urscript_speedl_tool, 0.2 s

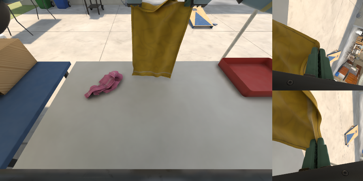R 202 100 535, 0 61 79, -1 -79 61, 3. L -6 98 536, 0 61 79, -1 -79 61, 2. Base. Head 0 50. Camera 526, 0 77 64, 100 0 0

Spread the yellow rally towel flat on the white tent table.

speedl(in_tool([0.000, 0.000, 0.000, 0.00, 0.00, 0.00]), a=5) # right
rq_move(255) # right
speedl(in_tool([0.000, 0.000, 0.000, 0.00, 0.00, 0.00]), a=5) # left
rq_move(253) # left
set_base([0.000, 0.000, 0.00])
set_head([0.00, 0.00])
